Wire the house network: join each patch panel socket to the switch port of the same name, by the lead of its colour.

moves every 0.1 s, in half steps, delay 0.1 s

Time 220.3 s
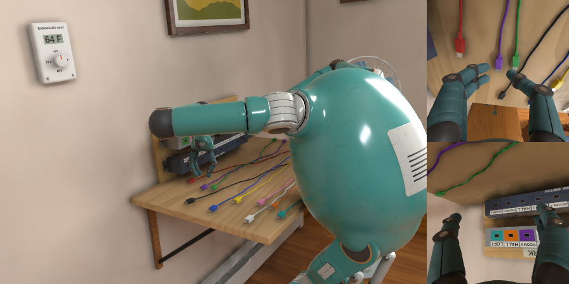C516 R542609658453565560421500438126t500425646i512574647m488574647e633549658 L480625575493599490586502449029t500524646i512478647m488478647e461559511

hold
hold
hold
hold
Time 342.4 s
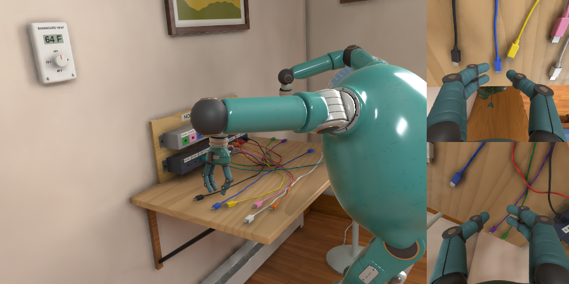C516 R575610669498599512400498495029t500476646i512523647m488523646e649535661 L494624533490599492574502433029t500524645i512478647m488477646e495548465

hold
hold
hold
L490516490500494500500t500499500i500501500
L481532481500488500500t500495499i500504499m500503500
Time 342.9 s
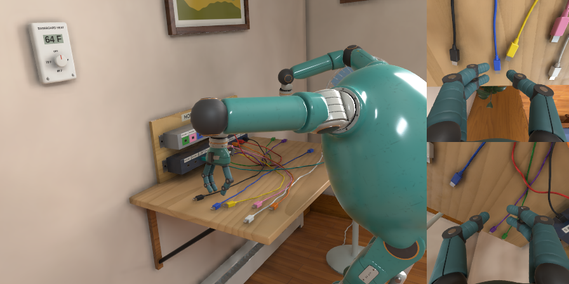C516 R575610669498599512400498495029t500476646i512523647m488523646e649535661 L494625532490599492574502433029t500524645i512478647m488477646e495548465

L479540477500488500500t500497500i500503500
L483542481500490500500t500496499i500503499
L490540488500492500500t500491497i500507498m500507498
L496534498t500498500i500501500m500501500
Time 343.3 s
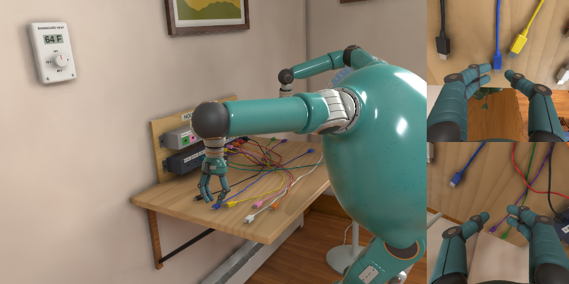C516 R574610669498599512400498495029t500476646i512523647m488523646e649535661 L490634528491599491579502439021t500519645i512481646m488480646e495551463

L500518500t500495499i500504499m500505499
L500506500t500505502i500497501m500498501
Li500497501
Li500496502
